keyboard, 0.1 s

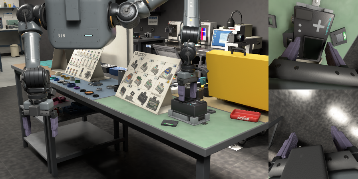R -351 437 1053, 0 100 0, -99 0 15, 94. L 243 404 1379, 0 100 0, -79 0 -61, 68. Base. Camera 1393, 0 26 97, 100 2 0

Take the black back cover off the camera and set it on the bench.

L> a1 f3 x40
